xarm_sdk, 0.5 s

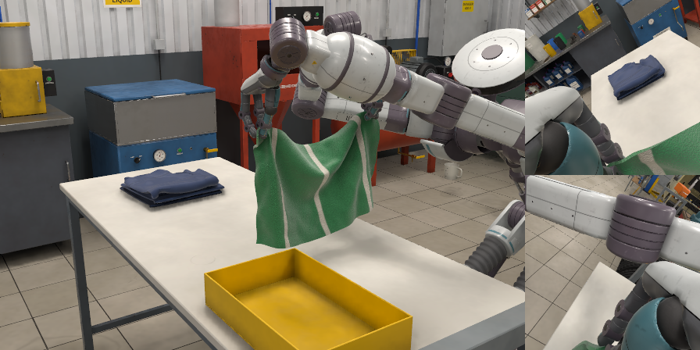R 584 -85 362, -2 -4 -100, 1 100 -4, 0, tips 21 42 155, 32 61 154, 5 60 154. L 945 -94 359, 0 -5 -100, -13 99 -5, 0, tips 21 -48 153, 32 -63 155, 6 -63 154. Base. Camera 1694 1079 658, -52 -81 -29, -84 54 -1
right.set_servo_cartesian([584.0, -84.6, 362.1, -177.5, -0.9, 179.2])
right.set_gripper_position(0)
right.move_thumb(21.0, 41.9, 154.8)
right.move_index(31.5, 60.7, 154.3)
right.move_middle(5.2, 60.0, 154.5)
left.set_servo_cartesian([945.4, -94.2, 359.1, -176.9, -0.6, -172.8])
left.set_gripper_position(0)
left.move_thumb(20.5, -47.8, 153.5)
left.move_index(32.0, -63.3, 155.2)
left.move_middle(6.1, -62.7, 153.7)
base.move(0.0, 0.0, 0.0)

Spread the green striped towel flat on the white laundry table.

right.set_servo_cartesian([583.9, -84.6, 362.2, -177.5, -0.9, 179.2])
right.move_thumb(25.1, 77.5, 141.0)
right.move_index(28.1, 41.6, 145.9)
right.move_middle(6.6, 50.8, 149.4)
left.set_servo_cartesian([945.2, -94.1, 359.2, -176.9, -0.6, -172.8])
left.move_thumb(25.0, -77.3, 141.1)
left.move_index(28.1, -41.8, 145.6)
left.move_middle(6.7, -55.4, 149.7)
base.move(0.1, -2.0, 0.0)
